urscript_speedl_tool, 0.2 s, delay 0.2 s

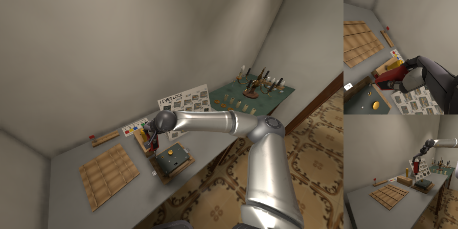R -95 442 318, 1 100 1, -71 0 71, 35, tips 17 14 105, 17 63 105, 4 62 105, -10 60 102. Base. Camera 1512, 0 68 73, 100 0 0

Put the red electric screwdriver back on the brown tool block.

speedl(in_tool([-0.008, 0.008, -0.039, 0.00, 0.00, 0.00]), a=5)
rq_move(190)
set_thumb([0.000, 0.000, 0.000])
set_index([0.000, 0.000, 0.000])
set_middle([0.000, 0.000, 0.000])
set_ring([0.000, 0.000, 0.000])
set_base([0.000, 0.000, 0.00])
